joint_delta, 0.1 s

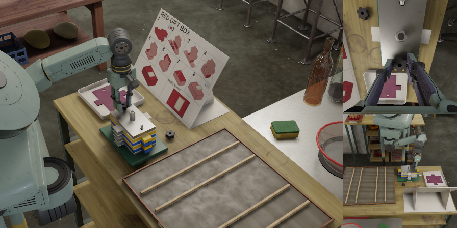R joints -105 110 66 100 65 108 67, 508 344 133, 0 0 -100, -94 -35 0, 31. Torso joints 558. Base. Camera 275 -860 1126, 24 72 -65, 95 -30 3

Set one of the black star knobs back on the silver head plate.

R501502503498498500780494 T499
